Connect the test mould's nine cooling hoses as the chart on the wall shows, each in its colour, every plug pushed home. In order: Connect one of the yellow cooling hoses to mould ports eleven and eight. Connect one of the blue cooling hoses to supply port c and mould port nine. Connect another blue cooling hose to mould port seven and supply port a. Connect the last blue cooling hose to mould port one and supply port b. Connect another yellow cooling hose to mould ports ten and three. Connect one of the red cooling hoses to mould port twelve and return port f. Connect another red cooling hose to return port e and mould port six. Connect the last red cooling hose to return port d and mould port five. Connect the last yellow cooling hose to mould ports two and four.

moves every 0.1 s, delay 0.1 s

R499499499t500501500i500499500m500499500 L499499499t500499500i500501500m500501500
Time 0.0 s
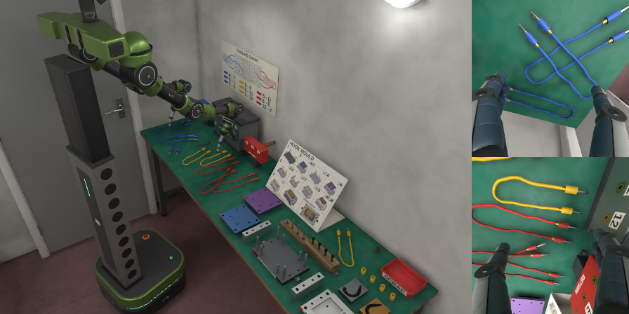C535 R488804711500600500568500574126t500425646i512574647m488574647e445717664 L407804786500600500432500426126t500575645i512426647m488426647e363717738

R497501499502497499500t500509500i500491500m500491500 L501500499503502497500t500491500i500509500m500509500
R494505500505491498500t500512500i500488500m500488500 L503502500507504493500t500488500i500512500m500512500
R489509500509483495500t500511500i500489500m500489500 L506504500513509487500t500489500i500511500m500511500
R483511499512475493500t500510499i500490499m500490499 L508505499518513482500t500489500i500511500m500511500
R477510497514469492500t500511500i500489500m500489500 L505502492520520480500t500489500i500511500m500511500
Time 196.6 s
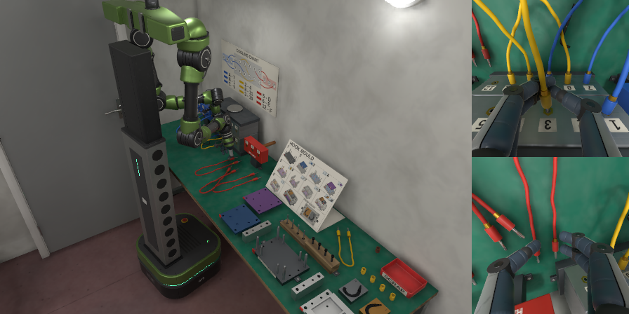C535 R488817705493596526449475582028t500477646i512522647m488522646e446738630 L472794761510599505455500589000t500501640i512499643m488492645e388740732

Lt500519506i500482503m500487502
Lm500488501
Lt500505501m500495500
Lm500499500
hold
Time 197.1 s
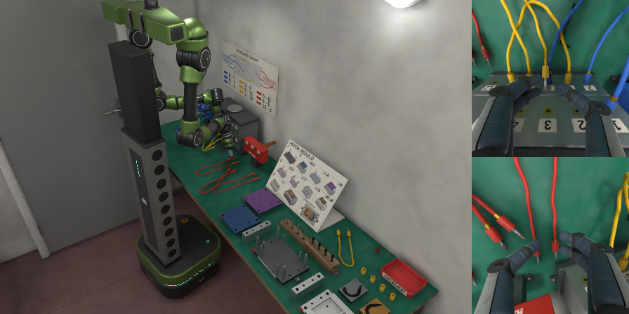C535 R488817705493596526449475582028t500477646i512522647m488522646e446738630 L472794761510599505455500589025t500521646i512480646m488477647e389740732

Lm500502500
Lm500501500
L499499499
R500499500 Lt500501500i500499500m500499500
R503499501 L497502497502499496500
R506499502 L495506494505498492500t500501500
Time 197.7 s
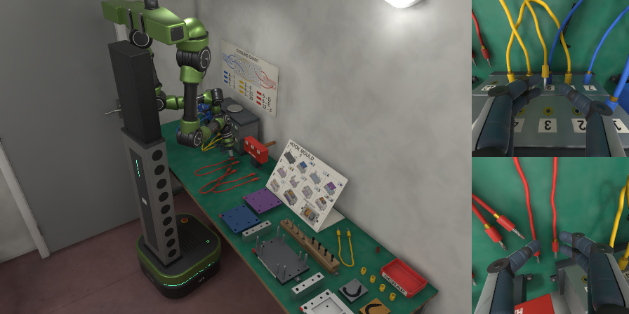C535 R488817705493596526449475582028t500477646i512522647m488522646e446738630 L472794761510599505455500589027t500522646i512479647m488478647e389740732

R510499503 L491512490508497485500
R512498503500499499500 L489517487512496480500
R513498504 L487519485513495477500
R513498504 L487519485513495476500
R511499504 L489516487511496479500
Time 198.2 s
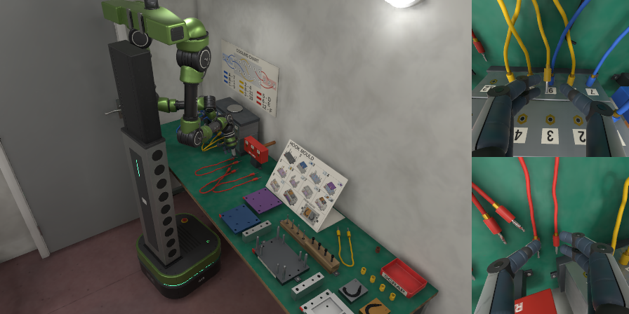C535 R492817706493596526448475582028t500477646i512522647m488522646e446739632 L470800758530594518451499587028t500523646i512478647m488478647e378741731

R509499503 L492512490509497483500
R506500501 L495508494
L497504496503499494500
hold
R500499500
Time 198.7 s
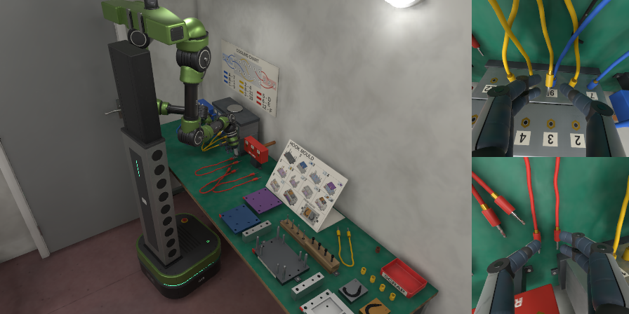C535 R495817707494597525448475582028t500477646i512522647m488522646e447739635 L468803755545585528447500585028t500523646i512478647m488478647e368740732

hold
R499499500
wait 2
L503508503
L508516506
L511522508500501500500
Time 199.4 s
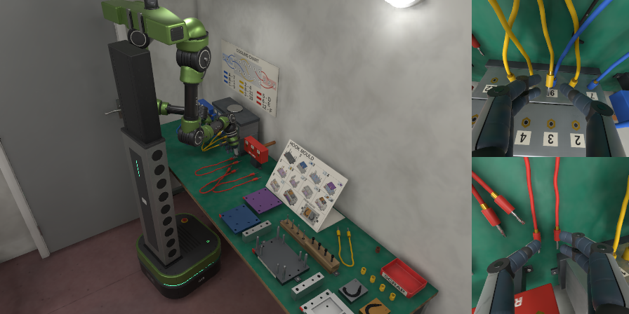C535 R495817707494597525448475582028t500477646i512522647m488522646e447739635 L468804755545585528447500585028t500523646i512478647m488478647e368740732

L513523508
L511520507
L508516505
L505510503
hold
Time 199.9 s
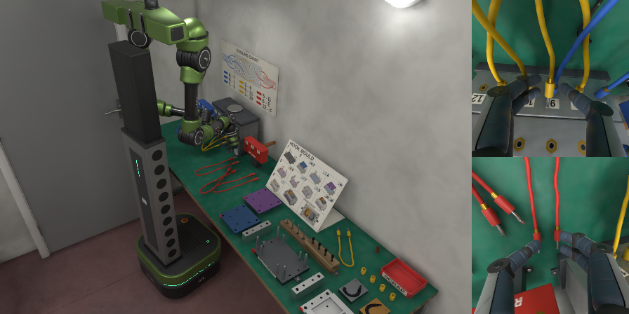C535 R495817707494597525448475582028t500477646i512522647m488522646e447739635 L472812758545585528448500585028t500523646i512478647m488478647e373740731

hold
Lt500495500i500504500m500504500
Lt500494500i500505500m500505500
Li500505500m500505500
L499499499t500494500i500505500m500505500
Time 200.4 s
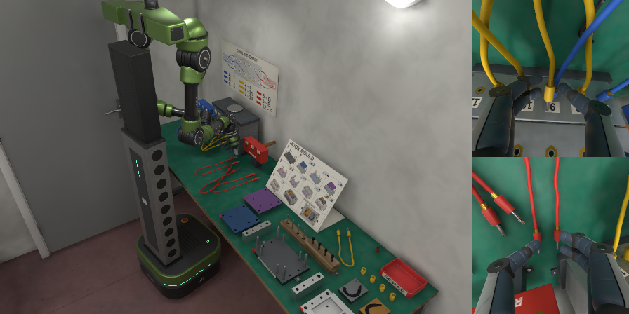C535 R495817707494597525448475582028t500477646i512522647m488522646e447739635 L473813758545585528448500585022t500519646i512481647m488480647e374740731

Lt500494500i500505500m500505500
Lt500493499i500505500m500505500
Lt500492499i500505500m500500499
Lt500497499i500505500m500498500
Li500505500
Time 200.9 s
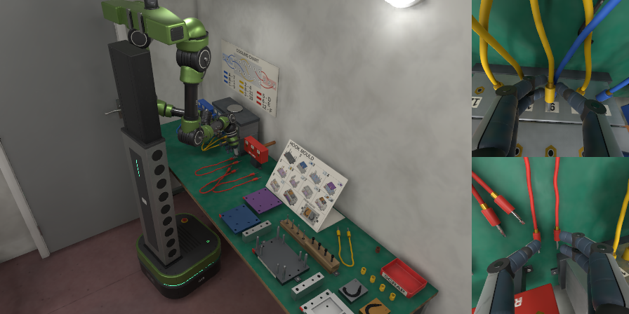C535 R495817707494597525448475582028t500477646i512522647m488522646e447739635 L473813758545585528448500585011t500515647i512488647m488486647e374740731

Li500506500
Lt500491497i500503498m500504499
Lt500483493i500509495m500510496
Lt500475488i500514492m500516493
Lt500475487i500514493m500515494
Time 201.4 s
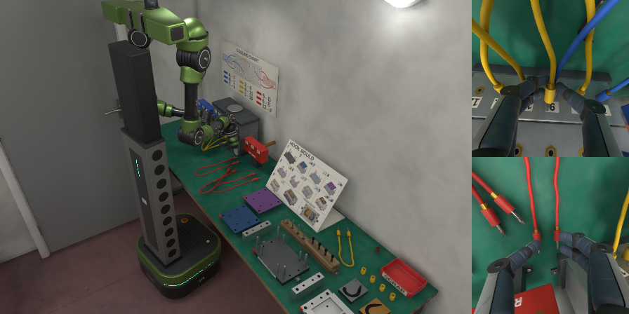C535 R495817707494597525448475582028t500477646i512522647m488522646e447739635 L473813758545585528448499585007t500514646i512493646m488487646e374740731

Lt500477488
hold
Lt500477488i500515493
Lm500501500
hold
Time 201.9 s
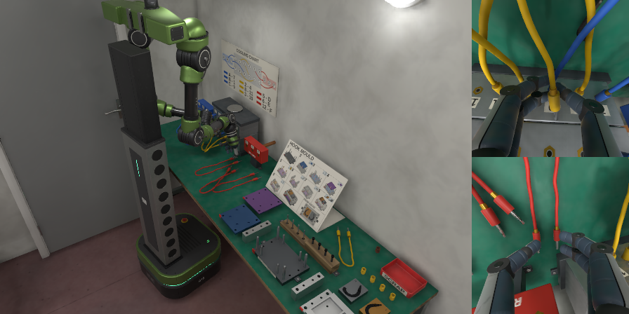C535 R495817707494597525448475582028t500477646i512522647m488522646e447739635 L472813759545585528448499585000t500511645i512493645m488501640e374740731

hold
L500499499500500500500
hold
hold
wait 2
Lt500482491i500511495m500498501
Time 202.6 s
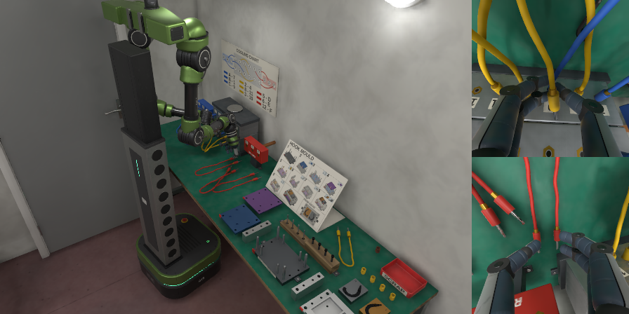C535 R495817707494597525448475582028t500477646i512522647m488522646e447739635 L472813759545585529447499585000t500511645i512493645m488501641e374740731

Lt500496497i500499499m500489504
Lt500509500i500488501m500480506
Lt500513500i500486501m500480504
Lt500513500i500487501m500487502
Lt500508500i500493501
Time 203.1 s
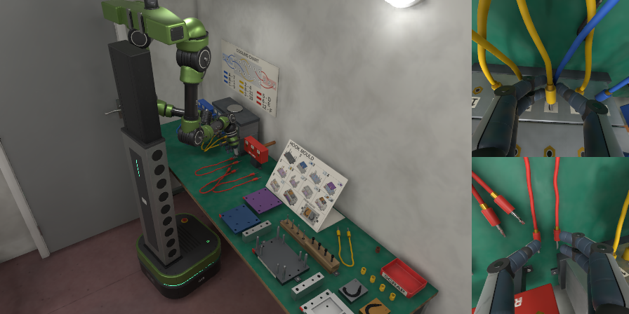C535 R495817707494597525448475582028t500477646i512522647m488522646e447739635 L473813759545585528448499585016t500518645i512484646m488484646e374740731

Lt500502500i500498500
Lt500499500
L496495498
L494489494
L490482491
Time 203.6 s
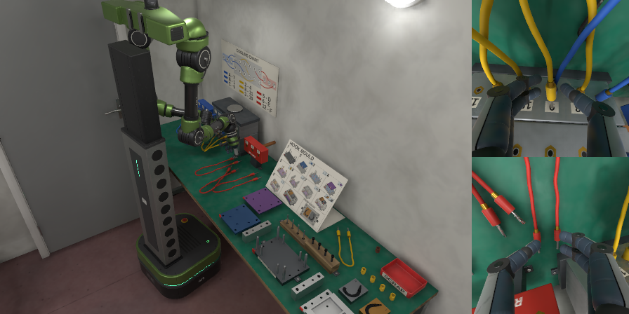C535 R495817707494597525448475582028t500477646i512522647m488522646e447739635 L472813759545585528448499585028t500524645i512478646m488479646e374740731

L487477490
L486477491
L488479493
L492485495
hold
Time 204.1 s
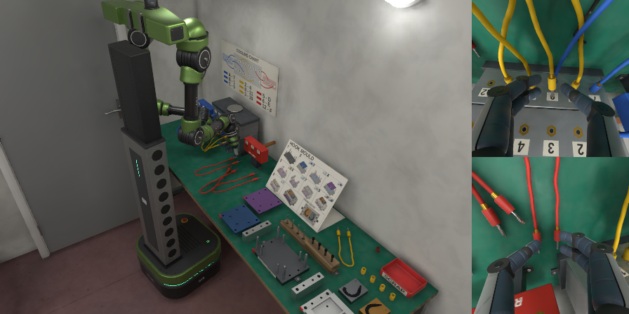C535 R495817707494597525448475582028t500477646i512522647m488522646e447739635 L469806755545585528448499585028t500524645i512478646m488479646e369740732

hold
hold
hold
R504500492503500502500 L501500498503497503500
R509500483507500505500 L503500497506492507500
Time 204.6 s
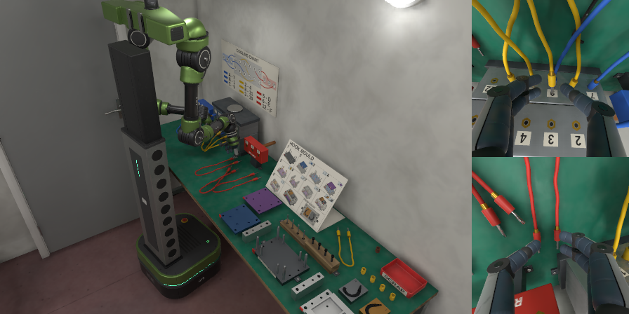C535 R495817707494597525448475582028t500477646i512522647m488522646e447739635 L468804755545585528448499585028t500524645i512478646m488479646e367740732

R516500472512500508500 L506499494510487512500
R520500467515500510500 L508499493512484515500
R519500468514500509500 L509498492512485514500
R516500474512501507500 L507498494510487512500
R510500483 L504498496
